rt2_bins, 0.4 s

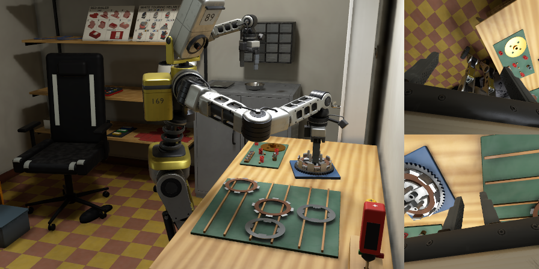R 477 -318 115, 0 0 -100, -32 -95 0, 29. L 378 331 351, 0 0 -100, 35 -94 0, 110. Base. Camera -76 -1640 640, 11 95 -30, 99 -12 -1

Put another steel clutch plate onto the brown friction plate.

0 105 58 123 129 127 118 187 128 128 128 128 128 128 0 128 128 128
